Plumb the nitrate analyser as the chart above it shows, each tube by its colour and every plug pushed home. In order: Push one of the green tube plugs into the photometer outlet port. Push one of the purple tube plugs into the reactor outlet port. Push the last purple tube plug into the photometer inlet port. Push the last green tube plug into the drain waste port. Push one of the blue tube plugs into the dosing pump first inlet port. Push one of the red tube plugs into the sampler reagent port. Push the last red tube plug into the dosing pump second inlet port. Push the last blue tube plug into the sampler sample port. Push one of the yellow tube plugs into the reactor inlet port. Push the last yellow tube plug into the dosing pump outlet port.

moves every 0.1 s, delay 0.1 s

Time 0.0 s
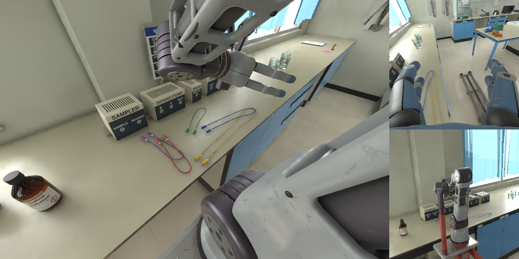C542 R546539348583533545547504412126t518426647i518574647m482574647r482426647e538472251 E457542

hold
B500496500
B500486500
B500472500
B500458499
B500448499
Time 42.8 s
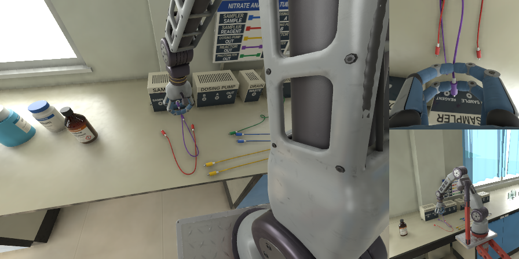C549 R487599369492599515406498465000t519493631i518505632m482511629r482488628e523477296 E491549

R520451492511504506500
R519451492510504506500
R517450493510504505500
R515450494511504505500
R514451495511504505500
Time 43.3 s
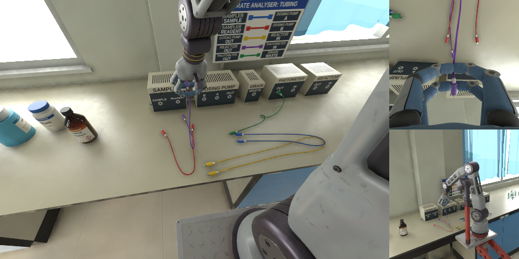C549 R496572366484592535404494471000t518493631i518505632m482511629r482488628e538467269 E491549

R513451496511503505500
R511451497510502504500
R509451497508502504500
R507452498506503503500
R506451499504503502500
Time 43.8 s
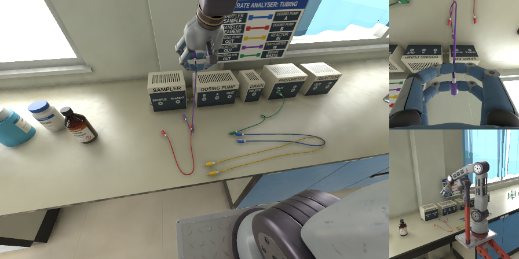C549 R502546364480584550404491475000t518493631i518505632m482511629r482488628e547466248 E491549

R505452499
R505452500500501501500
R505452500500502501500
R505452500500502500500
R504452500500502500500
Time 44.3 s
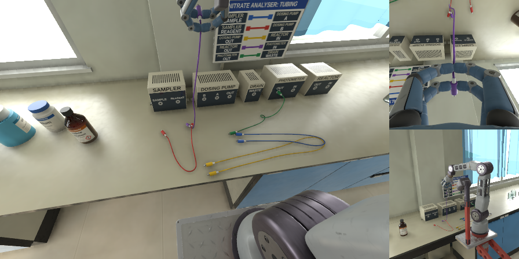C549 R505520363480583552403490478000t518493631i518505632m482511629r482488628e549467242 E491549

R504452501
R505453500500501500500
R505457500500502500500
R503465500
R502476501
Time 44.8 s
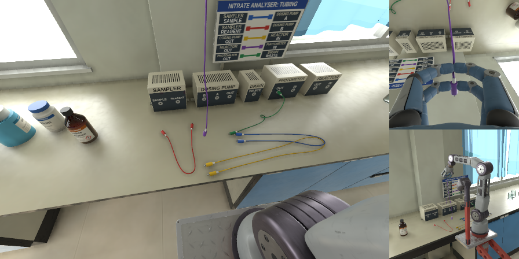C549 R507497363481583553402490481000t518493631i518505632m482511629r482488628e548467243 E491549

R501488500
hold
hold
hold
hold
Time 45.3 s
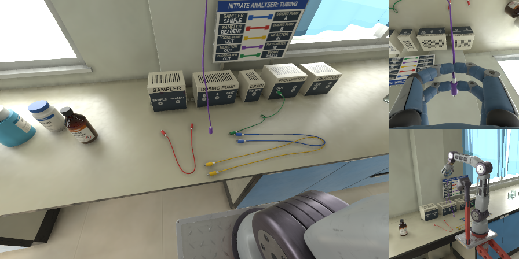C549 R508494363481583553402490481000t518493631i518505632m482511629r482488628e548467244 E491549

hold
hold
hold
hold
hold
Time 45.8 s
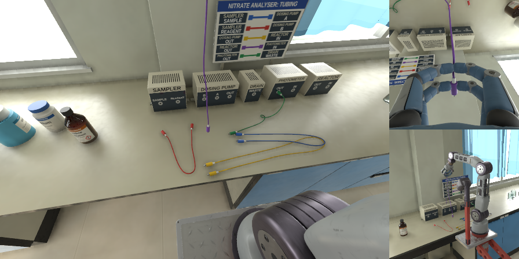C549 R508494363481583553402490481000t518493631i518505632m482511629r482488628e548467244 E491549

hold
hold
hold
hold
hold
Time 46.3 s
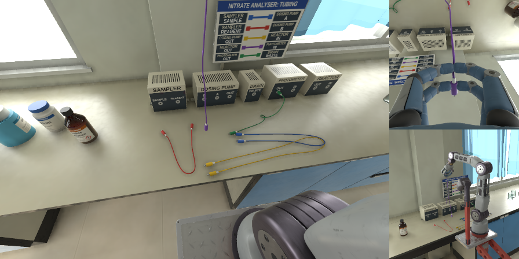C549 R508494363481583553402490481000t518493631i518505632m482511629r482488628e548467244 E491549

hold
hold
hold
hold
hold
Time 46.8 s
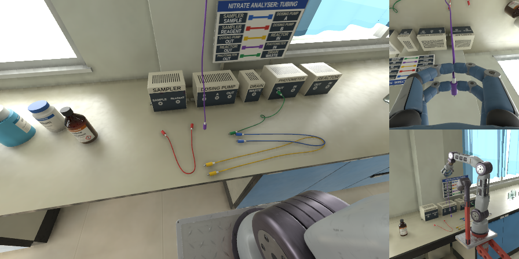C549 R508494363481583553402490481000t518493631i518505632m482511629r482488628e548467244 E491549

hold
hold
hold
hold
hold
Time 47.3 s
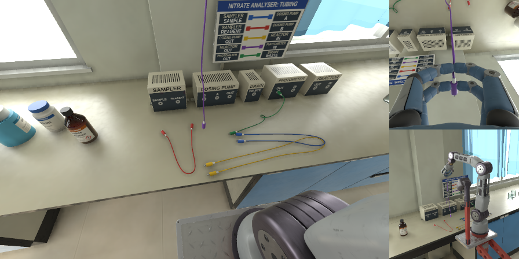C549 R508494363481583553402490481000t518493631i518505632m482511629r482488628e548467244 E491549

hold
hold
hold
hold
hold
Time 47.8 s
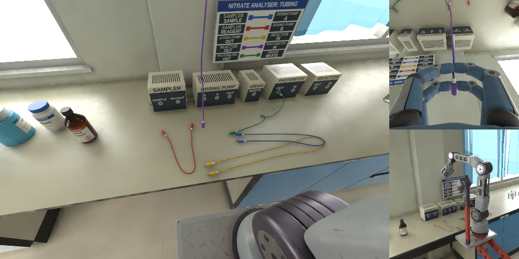C549 R508494363481583553402490481000t518493631i518505632m482511629r482488628e548467244 E491549

hold
hold
hold
hold
hold
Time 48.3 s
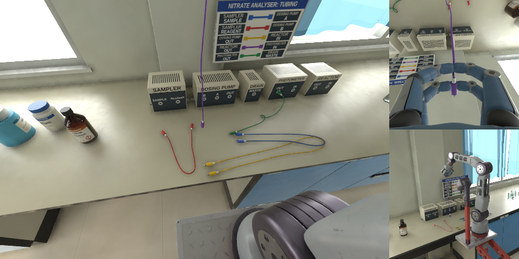C549 R508494363481583553402490481000t518493631i518505632m482511629r482488628e548467244 E491549

hold
hold
hold
hold
hold
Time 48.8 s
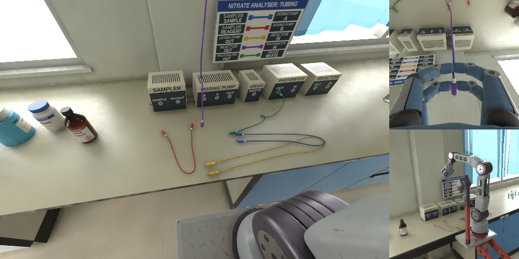C549 R508494363481583553402490481000t518493631i518505632m482511629r482488628e548467244 E491549

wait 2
B500499500
B500493500
B500483500
B500472500
B500462500
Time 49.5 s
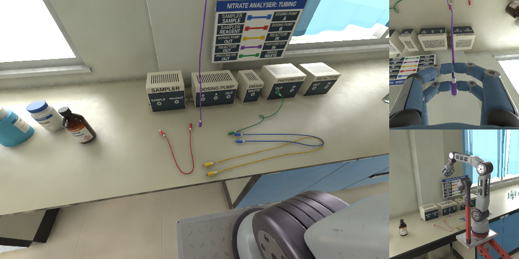C549 R508494363482583553402490481000t518493631i518505632m482511629r482488628e550467244 E491549

B500454500
B501447501
B501441501
B500436501
B500432500
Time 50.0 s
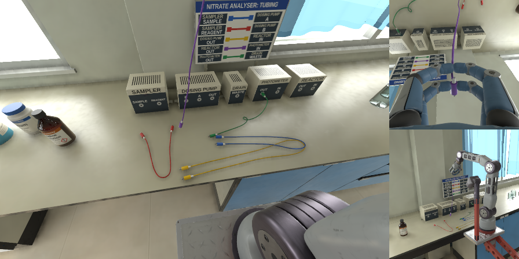C549 R508494363481583553402490481000t518493631i518505632m482511629r482488628e552467245 E491549

B501430500
B501429500
B500430501
R500500500 B500433501
B501436500
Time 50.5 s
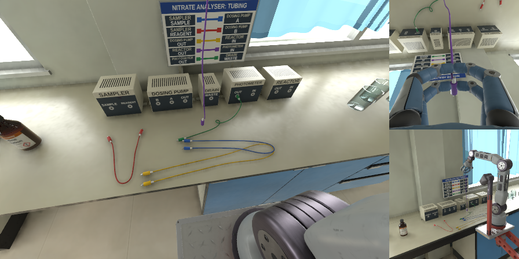C549 R508494363481583553402490481000t518493631i518505632m482511629r482488628e551467245 E491549

B501441500
B500447500
B500455501
B500463500
B500472500
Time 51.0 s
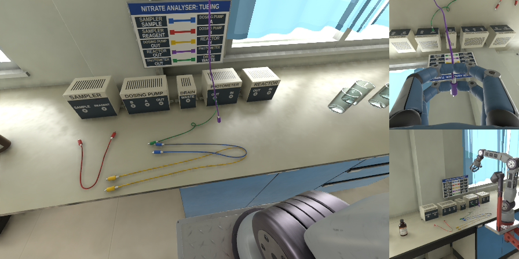C549 R508494363481583553402490481000t518493631i518505632m482511629r482488628e550467244 E491549

B500481500
hold
hold
hold
hold
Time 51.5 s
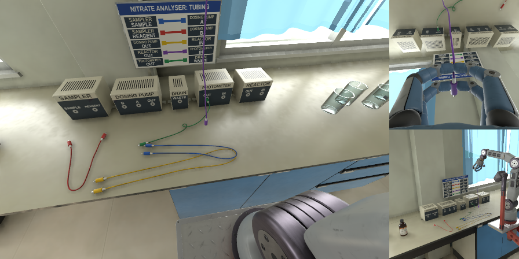C549 R508494363481583553402490481000t518493631i518505632m482511629r482488628e548467244 E491549

hold
hold
hold
hold
hold
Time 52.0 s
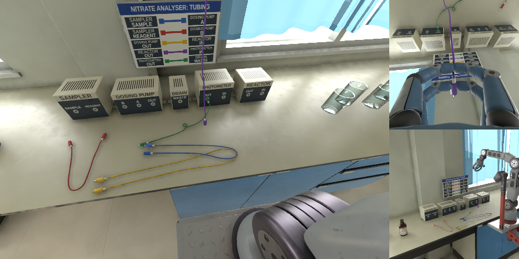C549 R508494363481583553402490481000t518493631i518505632m482511629r482488628e548467244 E491549

hold
hold
hold
hold
hold
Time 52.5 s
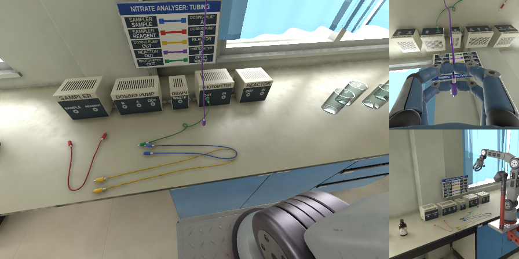C549 R508494363481583553402490481000t518493631i518505632m482511629r482488628e548467244 E491549

hold
hold
hold
hold
hold
